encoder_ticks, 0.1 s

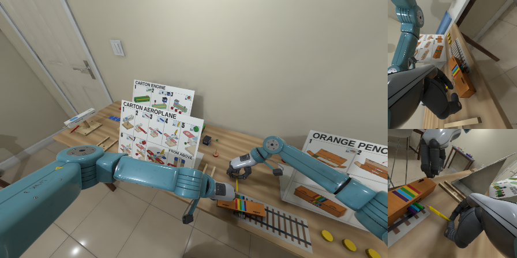R joints 54 41 -59 83 94 -68 -51, 463 -171 17, -18 3 -98, 16 99 0, 0, tips 18 36 106, 19 53 108, 7 44 66. L joints 72 17 -97 113 35 -51 11, 370 -84 57, 33 -3 -94, 1 100 -3, 5, tips 18 -32 107, 18 -62 108, 7 -44 74. Torso joints 287. Base. Head 3 41. Camera 160 4 570, 75 4 -66, 5 -100 0
2660,2513,1375,2996,3115,1277,1466,0,18,36,106,19,53,108,7,44,66,2872,2247,941,3337,2449,1465,2178,5,18,-32,107,18,-62,108,7,-44,74,287,0,0,2048,2080,2517

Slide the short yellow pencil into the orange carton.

2654,2512,1373,2995,3114,1279,1462,0,18,39,105,20,50,106,7,44,66,2879,2210,905,3304,2431,1503,2109,5,18,-33,107,18,-62,108,7,-44,74,287,0,0,2048,2080,2517
